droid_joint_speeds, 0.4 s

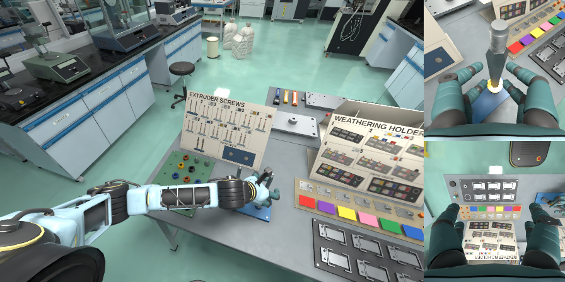R joints 17 112 2 107 -63 101 107, 359 -427 432, 0 0 -100, 0 100 0, 112, tips 19 -66 131, 19 66 131, -19 66 131, -19 -66 131. L joints 34 26 -70 109 11 -55 130, 473 -59 139, 60 -48 -64, -63 -78 0, 36, tips 19 26 131, 19 -26 131, -19 -19 133, -19 22 133. Torso joints 773. Base. Head 19 46. Camera 128 24 687, 66 23 -72, 32 -95 0

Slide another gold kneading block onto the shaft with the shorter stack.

[0.01, 0.00, 0.00, 0.00, 0.00, 0.00, 0.00, 0.00, 0.000, 0.000, 0.000, 0.000, 0.000, 0.000, 0.000, 0.000, 0.000, 0.000, 0.000, 0.000, 0.00, 0.00, 0.01, 0.02, 0.01, -0.02, 0.00, 0.56, 0.000, 0.018, 0.000, 0.000, -0.018, 0.000, 0.000, -0.063, 0.004, 0.000, 0.061, 0.001, 0.000, 0.000, 0.000, 0.000, 0.00, 0.00]
